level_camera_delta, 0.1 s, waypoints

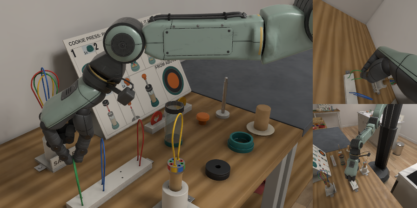R -166 426 586, 2 100 8, -99 3 -16, 0, tips 19 47 148, 22 64 150, 8 52 85, -13 48 75. Camera 567, 0 46 89, 100 0 0

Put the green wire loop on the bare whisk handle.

R500498500500501500501t501509497i501490497m500500495r500500497
